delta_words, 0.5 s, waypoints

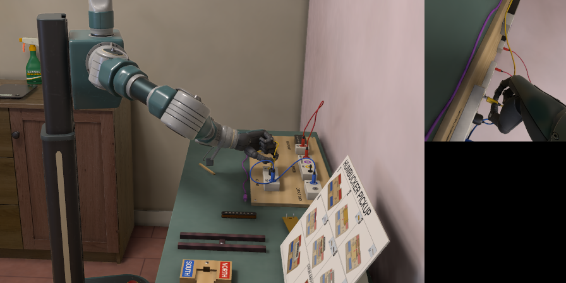R 205 645 1631, 77 34 -53, 58 -4 81, 0, tips 18 35 106, 20 55 108, 7 45 62, -10 43 56, -22 42 51. Base. Camera 713, 1 34 94, 100 -2 0

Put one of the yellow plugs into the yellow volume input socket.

R left 2 down 4 away 1 tipaway 1 tipleft 1 open 1t501511494i501488493m500500499r500500500l500500500 B500500500
